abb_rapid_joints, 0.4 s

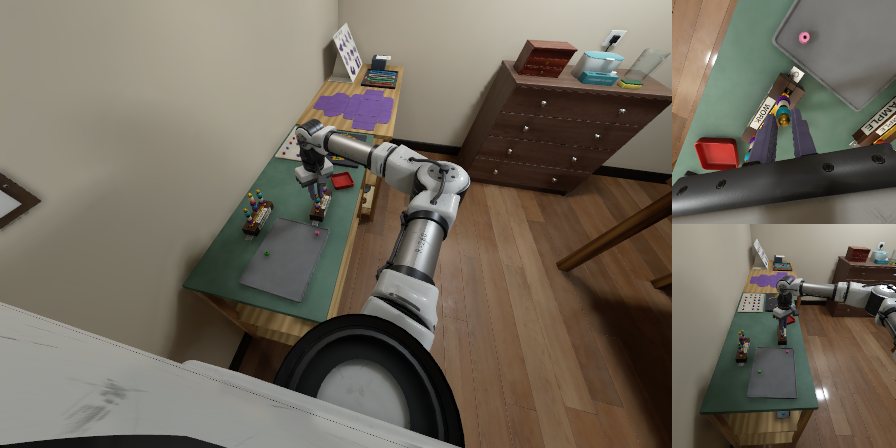R joints 19 92 -95 86 -87 84 -161, 769 228 113, 0 0 -100, -73 68 0, 18. Torso joints 637. Base. Camera 243 19 662, 60 16 -79, 25 -97 0
MoveAbsJ [19.4,92.2,-95.5,85.7,-87.3,84.5,-161.1], vmax, fine, tool0;
g_MoveTo 18.3;
Set_torso [637.0];
Set_base [0.0,0.0,0.0];

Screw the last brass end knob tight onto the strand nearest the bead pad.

MoveAbsJ [19.4,92.3,-95.6,85.7,-87.2,84.4,-155.1], vmax, fine, tool0;
g_MoveTo 9.6;
Set_base [-0.2,0.1,0.0];
